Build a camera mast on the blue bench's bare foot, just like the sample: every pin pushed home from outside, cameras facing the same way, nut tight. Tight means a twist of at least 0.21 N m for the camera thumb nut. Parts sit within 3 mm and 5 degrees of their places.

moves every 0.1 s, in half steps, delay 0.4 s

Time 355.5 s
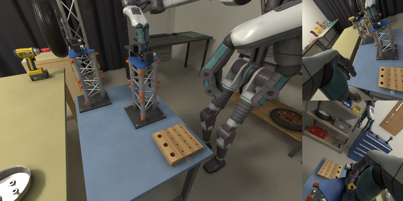C537 R490548414503600495528494404017t521534654i534570655m509574655e512510545 L539538306500600501590501457048t521476653i534408655m510407655e670505275

hold
R498504500
R496506501502500502500
R498506502
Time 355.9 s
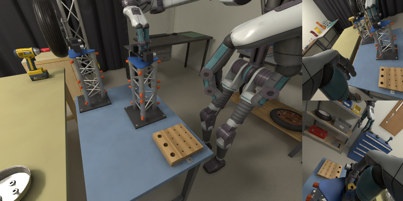C537 R490548413503600495528494404017t521534654i534570655m509574655e512510546 L539538306500600501590501457048t521476653i534408655m510407655e670505275

R498504502500502500500
R498504502500510500500t502514496i498492497m499493497
R498504502500520500500t502515496
R498504502500536500500i498491497
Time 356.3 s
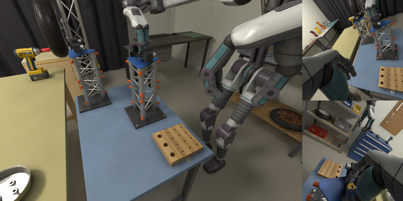C537 R489548414502600495528495404017t522534654i534570655m509574655e512510545 L539538306500600501590501457048t521476653i534408655m510407655e670505275

R498504502500552500500
R500504502500564500500
R500504502500570500500e519528519
R500504502500574502500e517544505
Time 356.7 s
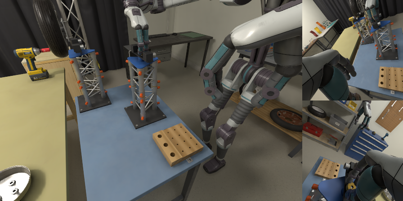C537 R489549413502600495518495402017t522534654i534570655m509574655e512510547 L539538306500600501590501457048t521476653i534408655m510407655e670505275

R500504502500576502500
R500504502500580502500
R500504502502586500500
R500504500502588500500
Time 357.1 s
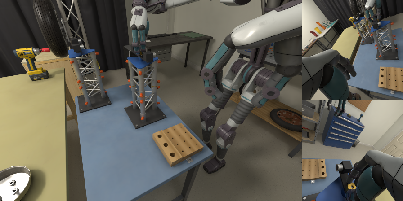C537 R489549413500600495463496407016t521535654i534570655m509574655e516513552 L539538306500600501590501457048t521476653i534408655m510407655e670505275

R502504498502578502500
R502504500502560502500e477518440
R502504500504532503500
hold
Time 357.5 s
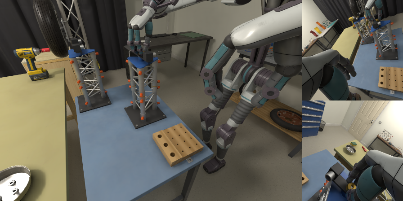C537 R489549414498600496420496439016t521535654i534570655m509574655e515517547 L539538306500600501590501457048t521476653i534408655m510407655e670505275

R504504503502502500500
hold
hold
hold
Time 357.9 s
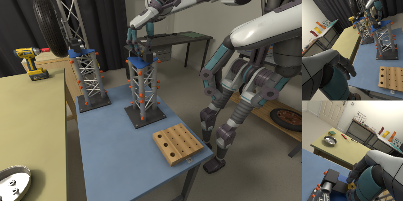C537 R488549413495600498404495471016t521535654i534570655m509574655e511522536 L539538306500600501590501457048t521476653i534408655m510407655e670505275

hold
hold
hold
hold
hold
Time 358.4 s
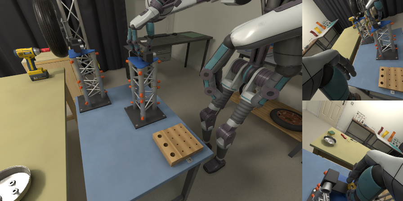C537 R489549414495600498404495471016t521535654i534570655m509574655e511522535 L539538306500600501590501457048t521476653i534408655m510407655e670505275

hold
Rt504514497m499492497
hold
hold
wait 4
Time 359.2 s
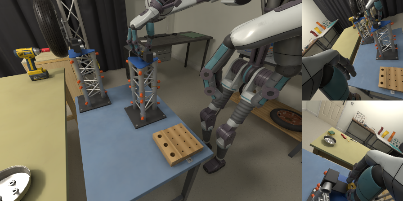C537 R489549414495600498404495471016t521535654i534570655m508574655e511522535 L539538306500600501590501457048t521476653i534408655m510407655e670505275

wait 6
R502504502t502510498i498493498m500495498
R501502504t501503499i500498499m500498499
R501498504t500499500i500501500m500501500
R502492502
R502484500t500499500m500501500
R500480500500496500500t500499500i499500500
R500488502500478500500t500497500i500504500m500504500
R500498502500458500500t500496500i500510500m500507500
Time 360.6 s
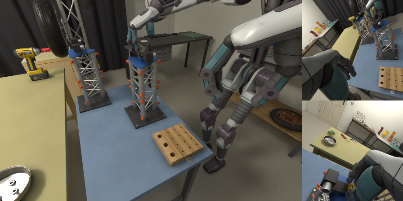C537 R489549414495600498404495471019t521533654i535571656m508575655e511521536 L539538306500600501590501457048t521476653i534408655m510407655e670505275

R500502502500434498500t500498500i500511500
R500500502500416498500t500501500i500507499m501504500e527470571
R500498502498412500500e520452564
R498498500496416499500t500503500e508428550
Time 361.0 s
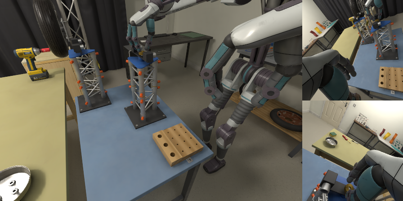C537 R489546414495600498407495465021t521533654i534572656m508576655e511520537 L539538306500600501590501457048t521476653i534408655m510407655e670505275

R498502500496420497500e499416532
R496498501496426497500e494438513
R496498501496430497500
R498502502499428496500
